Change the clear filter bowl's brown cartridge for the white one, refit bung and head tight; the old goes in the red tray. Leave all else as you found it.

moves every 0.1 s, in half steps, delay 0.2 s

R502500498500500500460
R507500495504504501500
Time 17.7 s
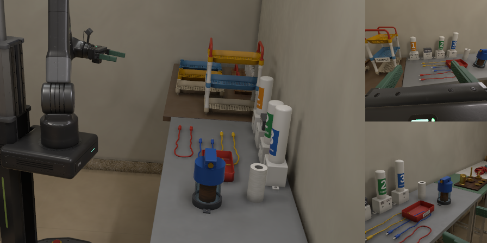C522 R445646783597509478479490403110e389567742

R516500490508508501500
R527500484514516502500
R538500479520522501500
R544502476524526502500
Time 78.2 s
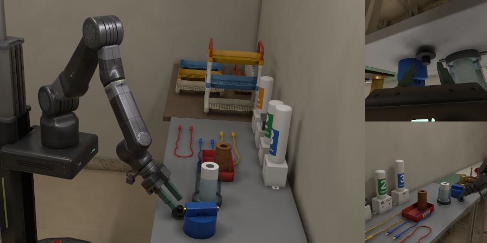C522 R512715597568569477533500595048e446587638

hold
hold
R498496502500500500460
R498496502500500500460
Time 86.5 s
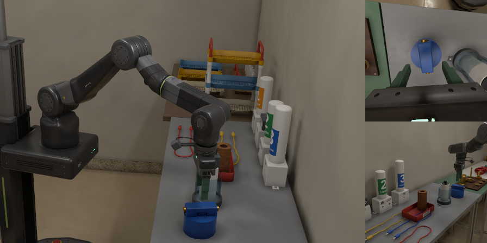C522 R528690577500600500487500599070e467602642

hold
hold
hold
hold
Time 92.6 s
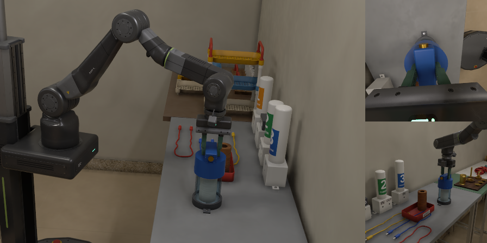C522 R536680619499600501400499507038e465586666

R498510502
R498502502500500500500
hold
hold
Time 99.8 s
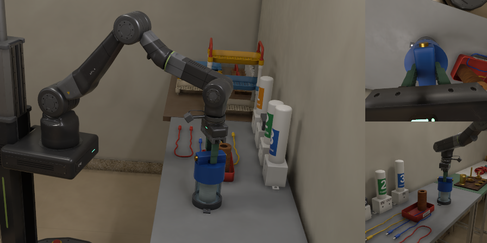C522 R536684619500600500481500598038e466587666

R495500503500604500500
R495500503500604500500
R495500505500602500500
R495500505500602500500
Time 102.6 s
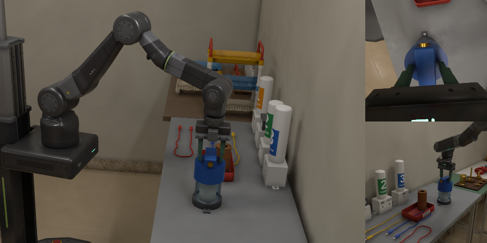C522 R536683618500600500600500494058e466587665

R497474504500416500500
R500496502500398500500
R498500500500394500500
R498498502500394500500
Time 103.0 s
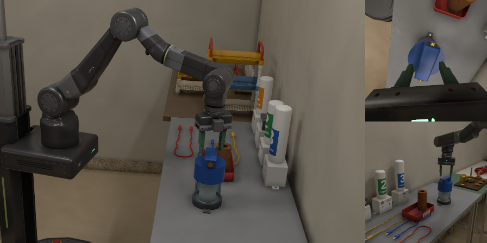C522 R536676619500600500591500541058e463584667

R498498502500394500500
R498498502500394500500
R498498502500394500500
R498498502500394500500
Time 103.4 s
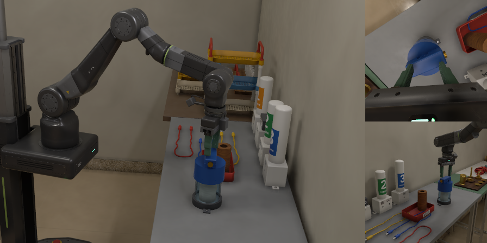C522 R536676619500600500533500594058e463584666

R498500502500394500500
R498500502500392500500
R498498500500392500500
R498498500500394500500
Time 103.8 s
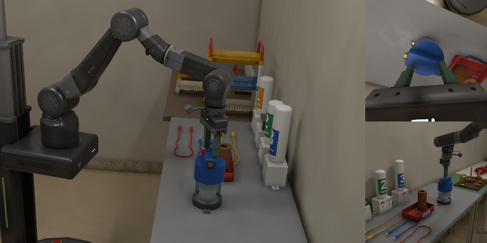C522 R536676619500600500454500589058e463584666

R498498502500394500500
R500514502500412498500
R500536502500440498500
R498542502498466500500
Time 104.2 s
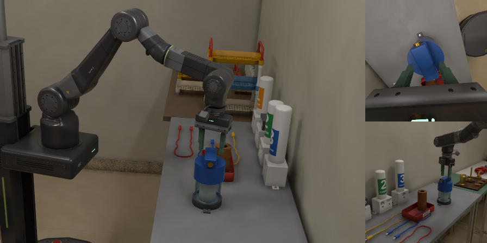C522 R536676619500600500404500529058e463585666

R498528502498486500500
R498510502500496500500
hold
hold
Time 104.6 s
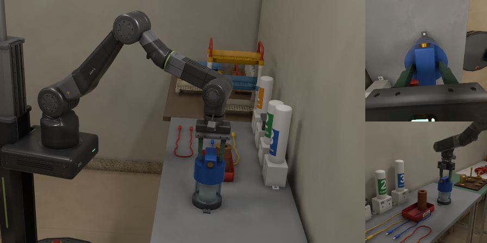C522 R536684619500600500400500507058e465586666

R498498502500500500460
R498498502500500500460
R500498502500500500460
hold
R498500502500500500460
R498500500500500500490
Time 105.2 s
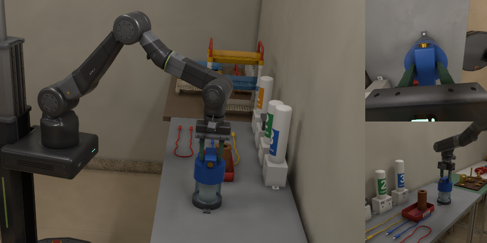C522 R536684619500600500400500507038e466587665

R498500500500510500490
R498500500500548500490
R498500502498586500500
R498500502498600500500
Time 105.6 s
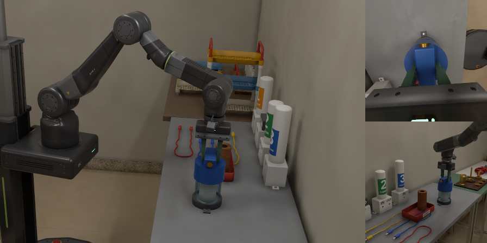C522 R536684619500600500401500515038e466587665

R498500502498602500500
R496500501498604500500
R496500501498604500500
R496500501498602500500
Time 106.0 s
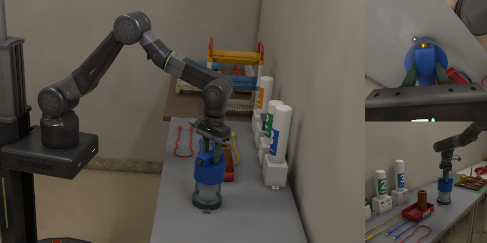C522 R536684619500600500438500579038e466587665

R496500501498602500500
R496500501500602500500
R496500501500604500500
R495500503500604500500
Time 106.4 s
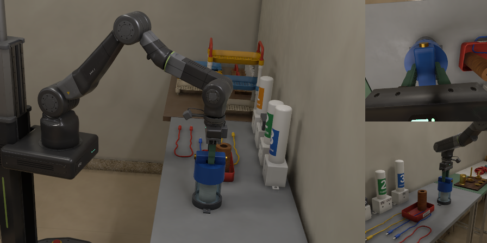C522 R536684619500600500512500599038e466587665

R495500503500602500500
R495500503500602500500
R495500503500602500500
R497500504500604500500
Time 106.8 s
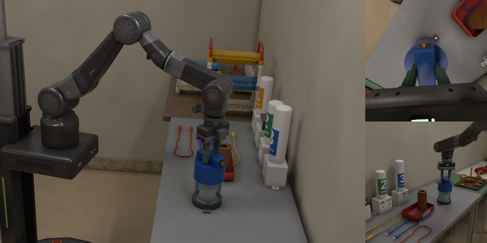C522 R536684618500600500579500562038e466587665

R497500504500594500500
R497500504500554500500
R497500504500518500500
hold
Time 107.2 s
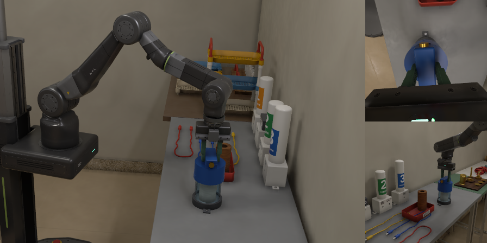C522 R536684618500600500600500496038e466587665

hold
R497500506500498500520
hold
hold
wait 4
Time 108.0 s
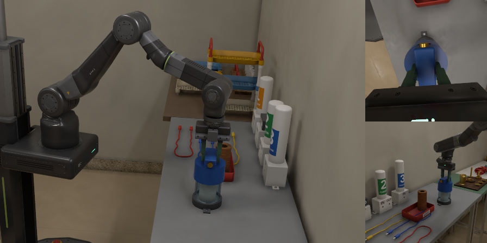C522 R536684618500600500600500492038e466587665

hold
R500490500500496500500
R500464500500482500500
R498444502500462500500
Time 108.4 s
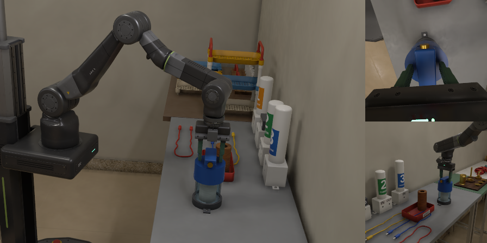C522 R536684619500600500600500493058e466587666

R498458502500430500500
R498486502500406500500
R500500500500396500500
R498500500500394500500
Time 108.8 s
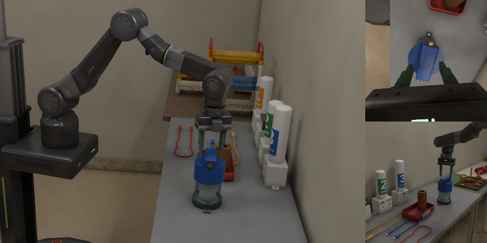C522 R536676619500600500595500533058e463584667

R498500502500394500500
R498498502500394500500
R498498502498394500500
R498498502498394500500
